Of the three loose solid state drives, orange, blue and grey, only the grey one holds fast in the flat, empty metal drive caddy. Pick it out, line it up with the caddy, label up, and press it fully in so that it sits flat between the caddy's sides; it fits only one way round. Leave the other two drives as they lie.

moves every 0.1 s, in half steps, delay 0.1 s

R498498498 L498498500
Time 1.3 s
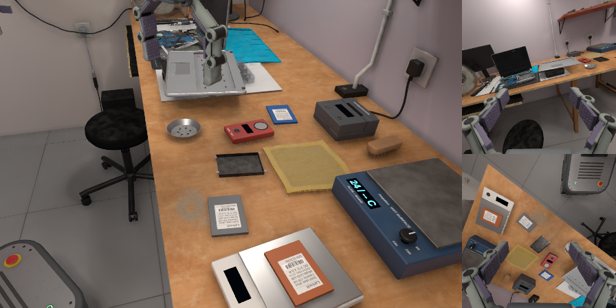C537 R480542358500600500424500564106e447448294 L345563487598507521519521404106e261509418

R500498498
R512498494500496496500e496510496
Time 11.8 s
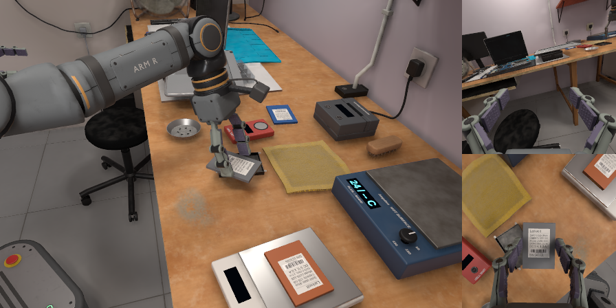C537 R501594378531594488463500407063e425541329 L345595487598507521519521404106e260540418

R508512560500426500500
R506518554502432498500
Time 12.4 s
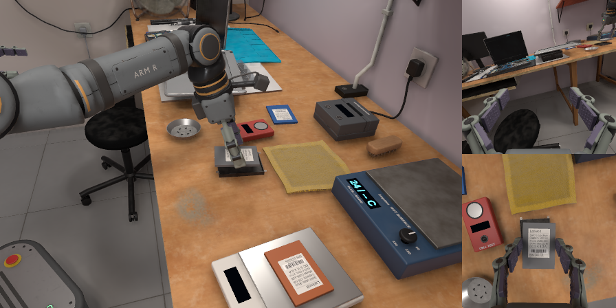C537 R503598389534594503508500400063e424542332 L345595487598507521519521404106e260540418

R500504506500492500500
hold
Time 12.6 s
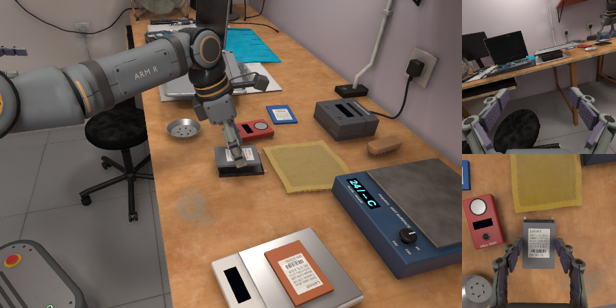C537 R503599390534594504512500401063e424542333 L345595487598507521519521404106e260540418

hold
hold
hold
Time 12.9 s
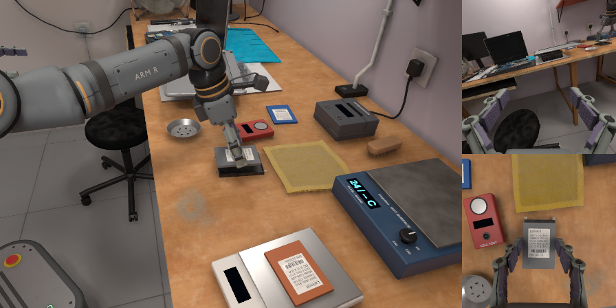C537 R503599390534594504512500401063e424542333 L345595487598507521519521404106e260540418

hold
R500500498
R502504498
R506512498
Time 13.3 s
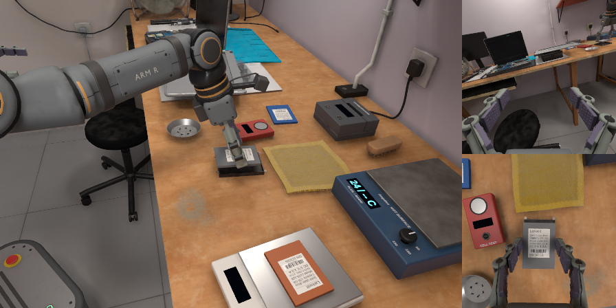C537 R503599390534594504512500401063e424542333 L345595487598507521519521404106e260540418

R508518500
R506520500
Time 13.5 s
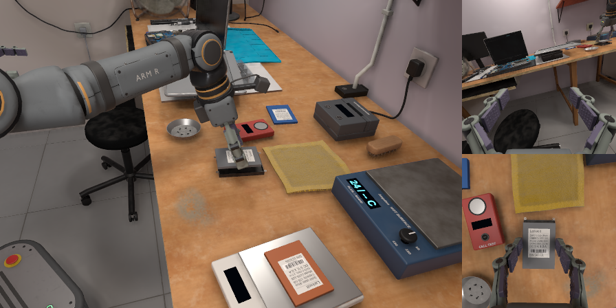C537 R504600390533594504512500401063e424542333 L345595487598507521519521404106e260540418

R504518500
R502512498
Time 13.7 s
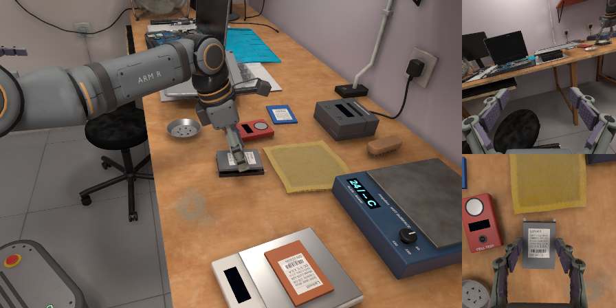C537 R504602390533594504512500401063e424542334 L345595487598507521519521404106e260540418

R500508498
hold
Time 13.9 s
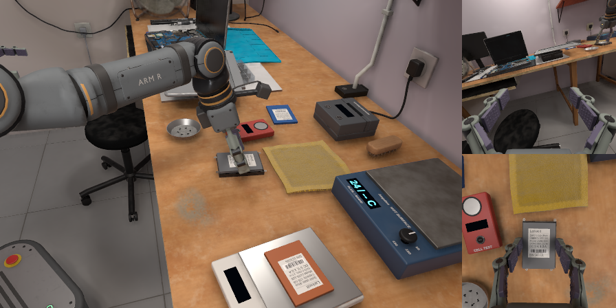C537 R505603390533594504512500401063e424542335 L345595487598507521519521404106e260540418

hold
hold
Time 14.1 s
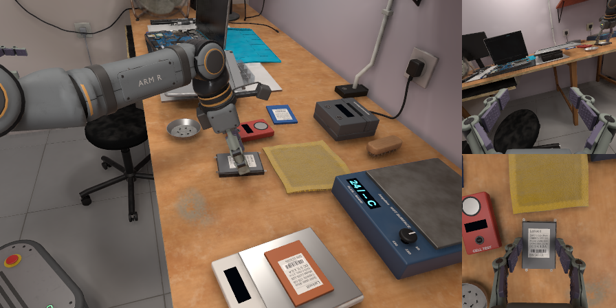C537 R505604390534594504512500401063e424542335 L345595487598507521519521404106e260540418

R500498498500500500510
R500498498500500500509
hold
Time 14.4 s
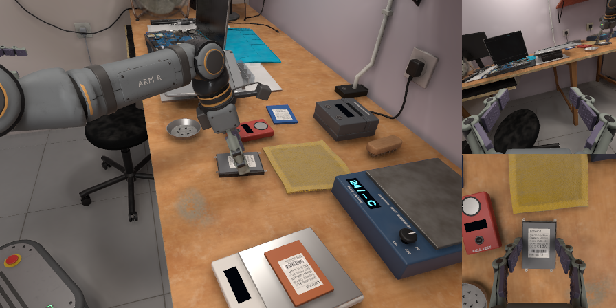C537 R505604390534594504512500401063e424542335 L345595487598507521519521404106e260540418

hold
hold
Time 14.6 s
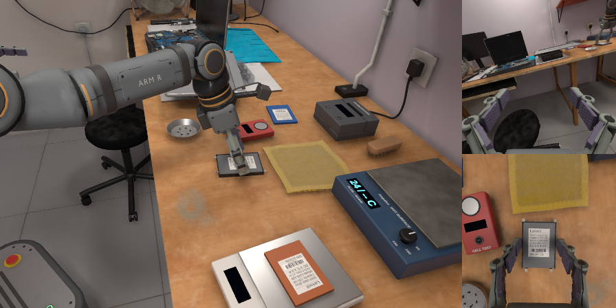C537 R505604390533594504512500401072e424542335 L345595487598507521519521404106e260540418

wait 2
R498490498
R498482498
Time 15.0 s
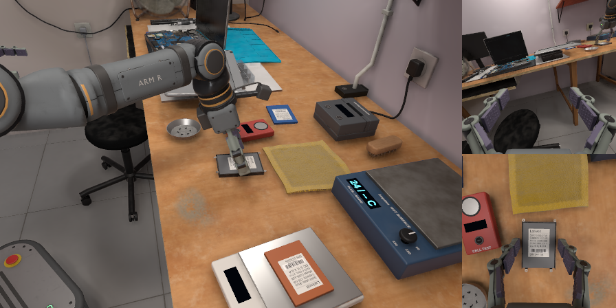C537 R505604390534594504512500401073e424542335 L345595487598507521519521404106e260540418

R498482498500500504500
R498488500500498508460
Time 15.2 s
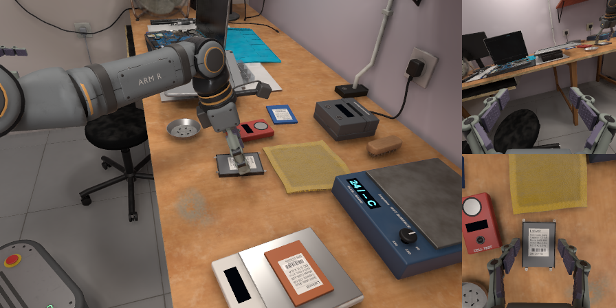C537 R505602390533594504512500401073e424542334 L345595487598507521519521404106e260540418

R498494500498498518460
R498500500498500526460
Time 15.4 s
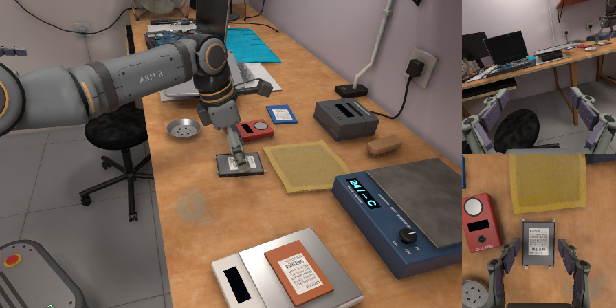C537 R504602390531595504512500401072e425542334 L345595487598507521519521404106e260540418

R498500498496500532460
R498500498496500534460
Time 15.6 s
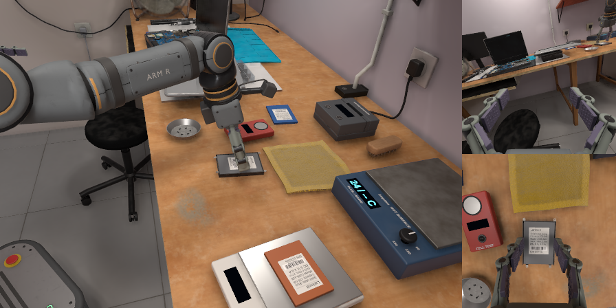C537 R504602390525597503512500401051e427541336 L345595487598507521519521404106e260540418

R498500498496500534460
R498500500496500534470
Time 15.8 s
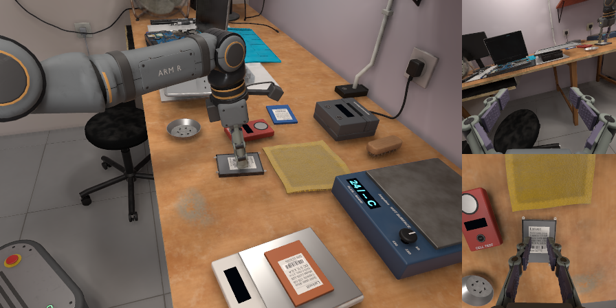C537 R504602390516599502512500401023e430538339 L345595487598507521519521404106e260540418

R498506500496500528500
R496510500498500520500
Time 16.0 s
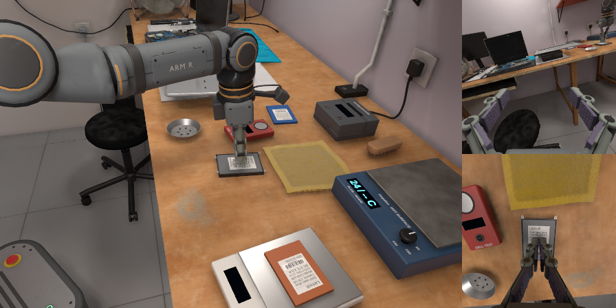C537 R504603390507600501512500401000e433536343 L345595487598507521519521404106e260540418

R496518498
R496522498
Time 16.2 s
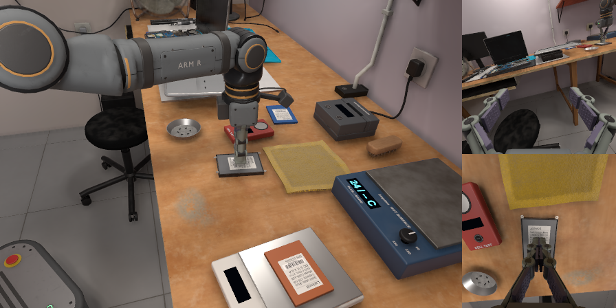C537 R504604390501600500512500401000e436532347 L345595487598507521519521404106e260540418

R498526500
R498534498
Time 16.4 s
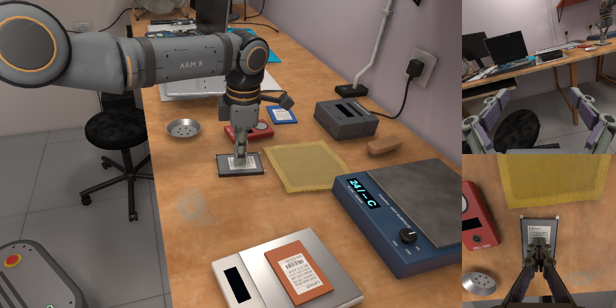C537 R504604390501600501512500401000e436532348 L344595487598507521519521404106e260540418

R498538498
R498542498
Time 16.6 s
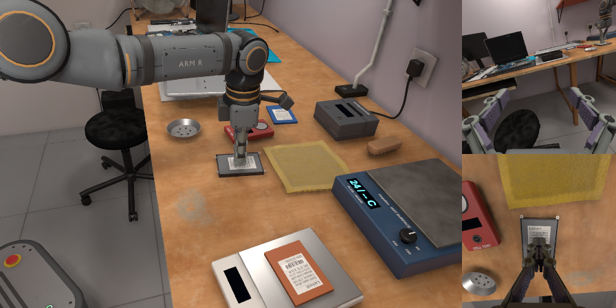C537 R504604390501600501512500401000e437531349 L344595487598507521519521404106e261540418

L506500500
hold
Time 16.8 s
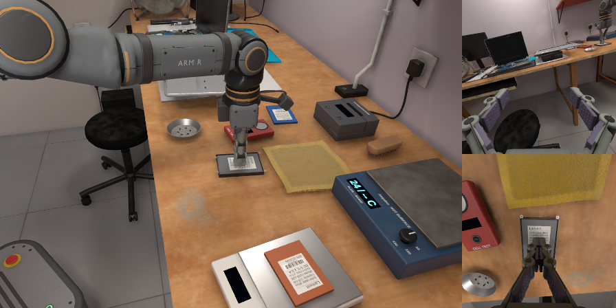C537 R504604390501600500512500401000e437530350 L344595487598507521519521404106e261540418

hold
hold
R498534498
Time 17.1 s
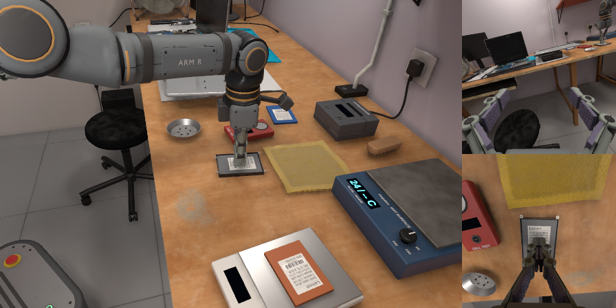C537 R504604390501600500512500401000e437530350 L344595487598507521519521404106e261540418

R498526498
R500510500
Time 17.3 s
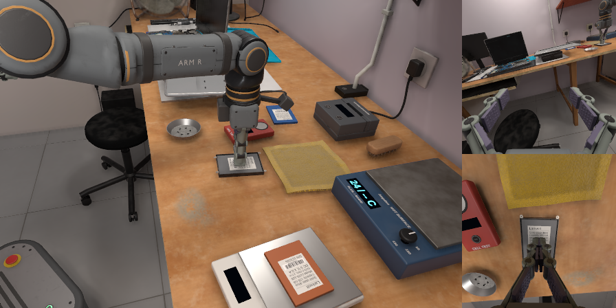C537 R504604390501600500512500401000e437530350 L344595487598507521519521404106e261540418

R500492500502500498540
R506468502504500492540
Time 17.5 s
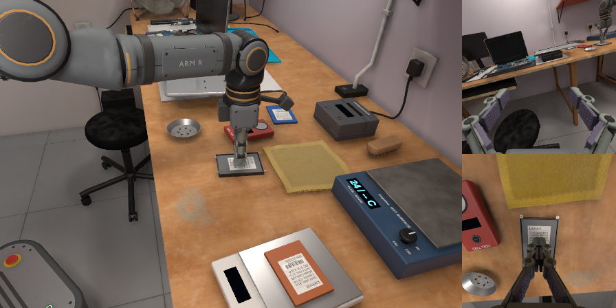C537 R504604390500600500512500401000e436531349 L344595487598507521519521404106e261540418

R512444504508500482540
R518422506512500474540
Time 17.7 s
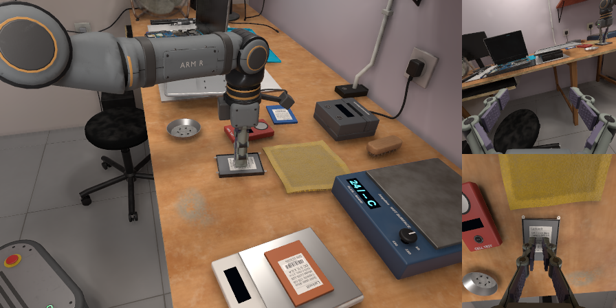C537 R505603391502600501512501401019e436532348 L345595487598508521519521404106e261540418

R522414508516500466540
R524422510516500466540
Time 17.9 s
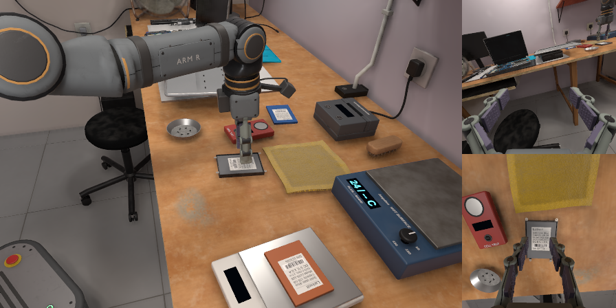C537 R506597391509600504512503401048e435534343 L345595487598507521519521404106e260540418

R524434510516500468540
R518450510512500474537
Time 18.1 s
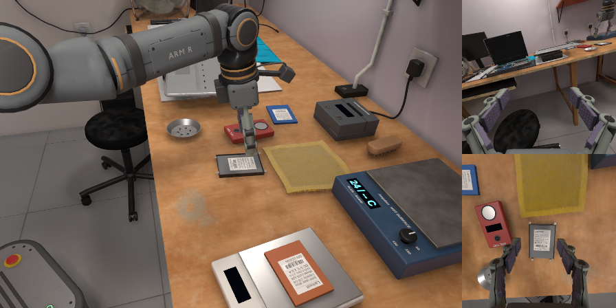C537 R508591392518598508513506401076e434535339 L344595487598507521519521404106e260540418

R512462506510500482500
hold
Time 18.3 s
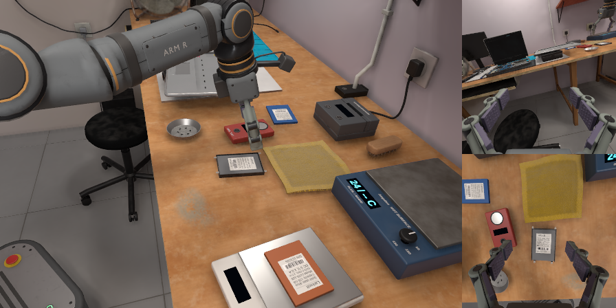C537 R510587393525596511513508401103e433536335 L345595487598507521519521404106e260540418

R502486500504500494500
R500494500
